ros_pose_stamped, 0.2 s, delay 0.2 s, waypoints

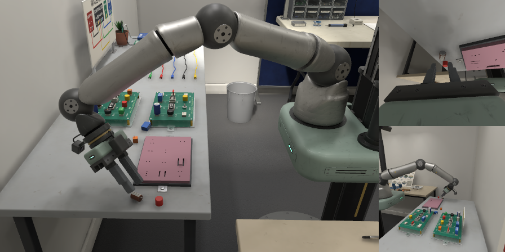R 556 295 48, -57 30 -77, -34 -93 -11, 29. Base. Camera 409 906 559, 2 -87 -50, -100 -2 0
pose: {position: {x: 0.5556, y: 0.2955, z: 0.0482}, orientation: {x: -0.929, y: 0.145, z: 0.322, w: 0.111}}
gripper: {position: 0.0293}
base: {forward: 0.0000, left: 0.0000, turn_left: 0.000}

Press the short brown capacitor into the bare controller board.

pose: {position: {x: 0.5553, y: 0.2954, z: 0.0435}, orientation: {x: -0.899, y: 0.217, z: 0.368, w: 0.096}}
base: {forward: -0.0002, left: 0.0000, turn_left: 0.000}
